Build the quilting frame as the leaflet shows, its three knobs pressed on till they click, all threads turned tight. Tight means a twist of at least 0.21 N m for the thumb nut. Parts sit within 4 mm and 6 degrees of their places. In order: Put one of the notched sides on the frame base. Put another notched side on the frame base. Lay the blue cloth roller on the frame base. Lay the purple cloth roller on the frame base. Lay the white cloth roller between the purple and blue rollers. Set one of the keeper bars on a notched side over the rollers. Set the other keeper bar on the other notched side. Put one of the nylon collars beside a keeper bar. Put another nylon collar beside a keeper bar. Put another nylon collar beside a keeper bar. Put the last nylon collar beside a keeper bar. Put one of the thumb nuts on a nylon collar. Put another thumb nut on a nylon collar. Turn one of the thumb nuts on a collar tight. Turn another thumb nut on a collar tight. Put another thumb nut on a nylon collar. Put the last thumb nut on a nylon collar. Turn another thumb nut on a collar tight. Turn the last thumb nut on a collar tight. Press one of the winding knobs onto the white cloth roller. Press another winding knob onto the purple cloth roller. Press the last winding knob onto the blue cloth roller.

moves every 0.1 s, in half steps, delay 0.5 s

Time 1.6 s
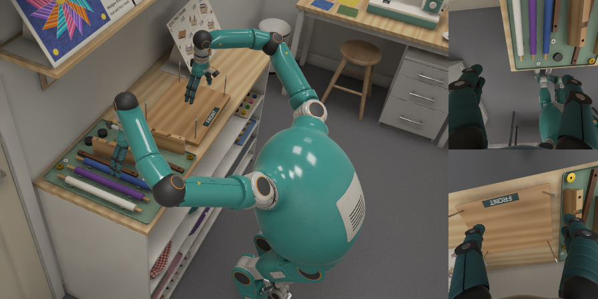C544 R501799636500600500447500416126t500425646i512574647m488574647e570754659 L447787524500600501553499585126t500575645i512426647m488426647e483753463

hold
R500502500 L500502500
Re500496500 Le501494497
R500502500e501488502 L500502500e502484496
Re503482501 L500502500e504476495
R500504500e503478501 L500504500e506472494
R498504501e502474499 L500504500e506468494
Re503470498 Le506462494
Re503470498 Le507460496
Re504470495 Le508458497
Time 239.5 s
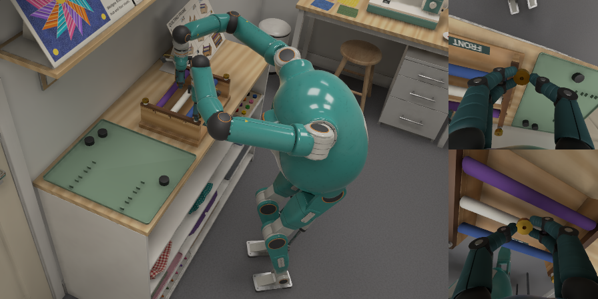C544 R480810667500600500478500598017t500483645i512518646m488516646e534764716 L499807612500600499484499401018t500518645i512482646m488482647e519758541

R493496584500428500500
R495496583501428502500
R497494582501428502500
R496496573500436500500 L500498500
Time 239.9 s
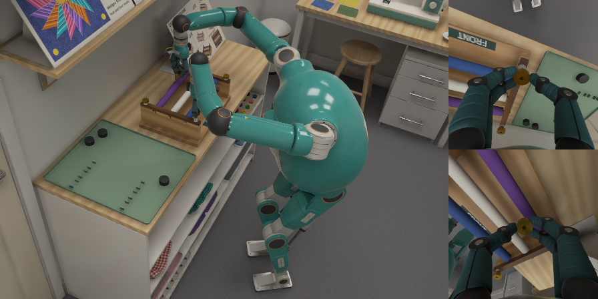C544 R479809685500600500431500572017t500483645i512518646m488516646e542761722 L499807614500600500486500401018t500518645i512482646m488482647e520758543

R496496555500452500500
R498498533502470499500
R499500513503486501500
hold
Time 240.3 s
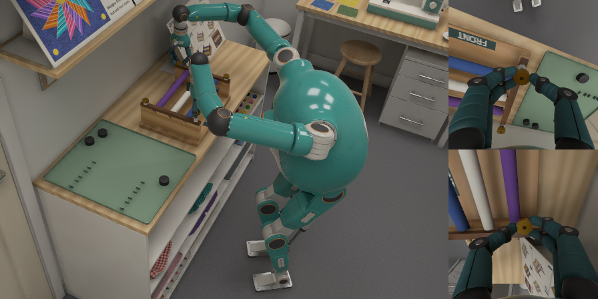C544 R478808704500600500403500526017t500483645i512518646m488516646e548760726 L499807614500600500486500401018t500518645i512482646m488482647e520758543

hold
hold
R501508502 L500510500
R502518503 L498518501
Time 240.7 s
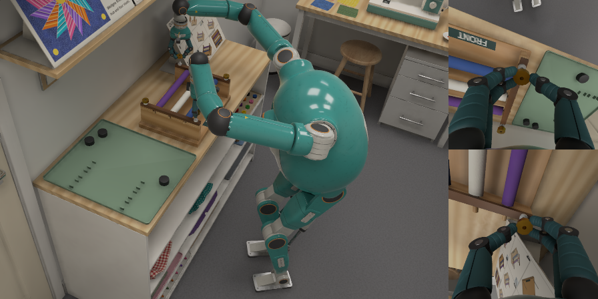C544 R477808712500600501400500501017t500483645i512518646m488516646e549760726 L499807614500600500486500401018t500518645i512482646m488482647e520758543

R504522502 L499520503
R504520502 L501516502
R501516502 L500514500
R500514500 L500512500
R500514500 L500512500
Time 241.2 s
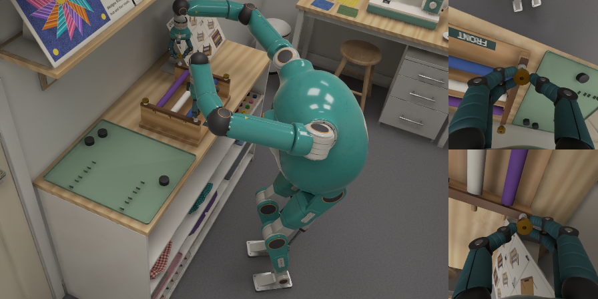C544 R477809712500600501400500501017t500483645i512518646m488516646e550761727 L499808614500600500486500401018t500518645i512482646m488482647e519759543

R500512500 L500510500
R500508500 L500506500
R500504500
R500504500499500498500
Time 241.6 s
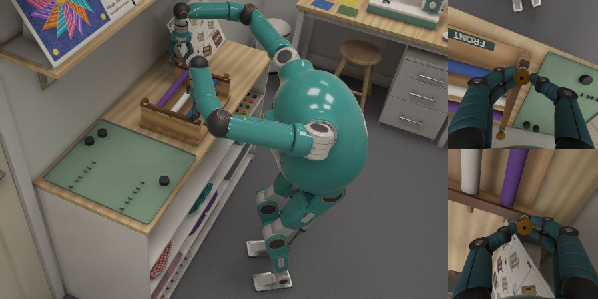C544 R478813712500600501400500501017t500483645i512518646m488516646e550761727 L498812614500600500486500401018t500518645i512482646m488482647e519760543

hold
hold
R502504499500546500500 L500502500499546498500
R501504497500592500500 L498502501500592500500
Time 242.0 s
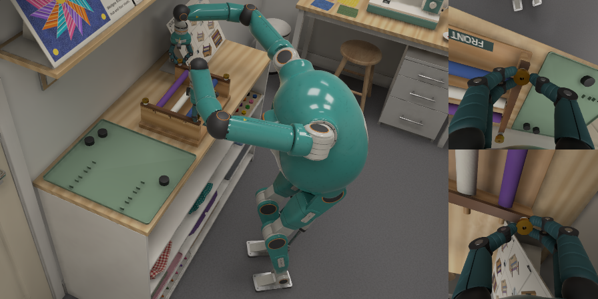C544 R478815712500600501400500501017t500483645i512518646m488516646e550762727 L499813614500600500486500401018t500518645i512482646m488482647e519761543

R501504497499608498500 L498502501500610500500
R501504497499612498500 L500502500500612500500
R499504496501612497500e499494498 L500502500500612500500
R499504496501612497500 L500502500500610500500
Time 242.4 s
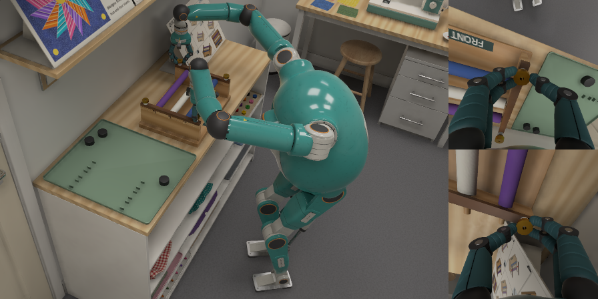C544 R478815712500600501401500515017t500483645i512518646m488516646e550762727 L498813614500600500473500404018t500518645i512482646m488482647e519761543

R498504497499612498500 L500502500500610500500
R498504497499610498500 L500502500500610500500
R498504497499612498500 L500502500500612500500
R498504497500612500500 L500502500500612500500
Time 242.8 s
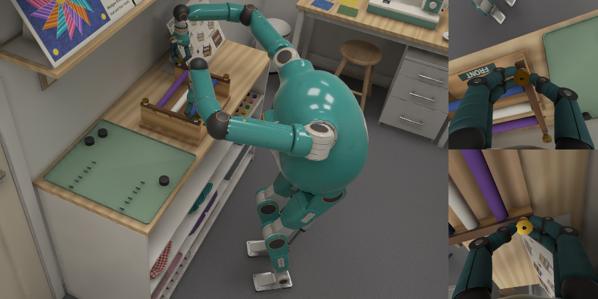C544 R478815712500600500435500576017t500483645i512518646m488516646e550761727 L498813615500600500417500445018t500518645i512482646m488482647e519763543

R496504498500612500500 L502502499500612500500
R496504498499612498500 L502502499500610500500
R497504499499612498500 L502502499500610500500
R497504499499610498500 L501502497500610500500
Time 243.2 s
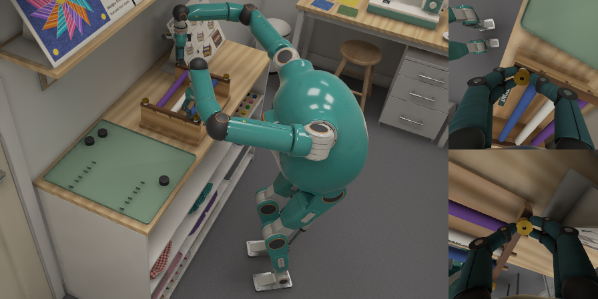C544 R478815712501600500511500599017t500483645i512518646m488516646e550761727 L498813615500600500403500523018t500518645i512483645m488482647e519764543

R497504499499610498500e500494500 L501502497500610500500
R497504499499612498500 L501502497500612500500t500487495i500507498m500510496
R497504499500612500500 L499502498501610502500
R498504501502612499500 L499502498501610502500
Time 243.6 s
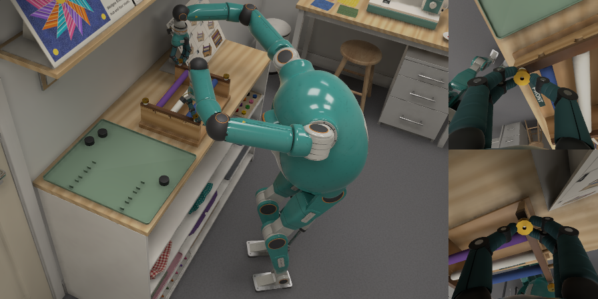C544 R477815712500600499581500559017t500483645i512518646m488516646e550761727 L499813615500600500452500588018t500518645i512483645m488483647e519764544

R498504501499612498500 L499502498500610500500
R498504501499612498500 L498502497500610500500
R498504501500610500500 L498502497500610500500
R498504501502612499500 L499502498500610500500
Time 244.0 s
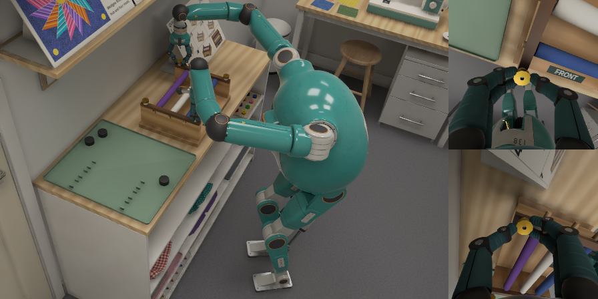C544 R477815712500600499598500481017t500483645i512518646m488516646e550760727 L499814615500600500532500595018t500518645i512483645m488483646e519765544

R500504500499612498500 L499502498500610500500
R500504500499612498500e500494500 L497502499502612499500
R500504500500612500500 L497502499502610499500
R500504500500612500500 L497502499500610500500
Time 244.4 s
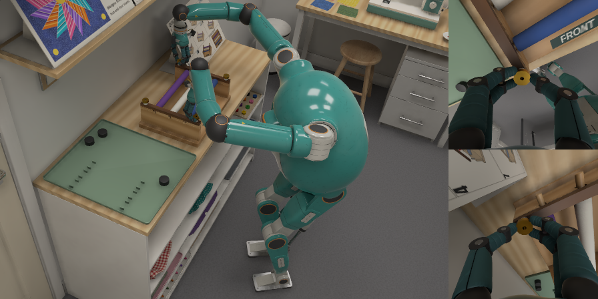C544 R477815712499600500553500415017t500483645i512518646m488516646e550760727 L499814615500600500591500541018t500518645i512483646m488483646e518766543

R502504499499612498500 L497502499500610500500
R502504499499604498500 L497502499500602500500
R500504500500566500500 L498502501500566500500
R500502500500524500500 L500502500
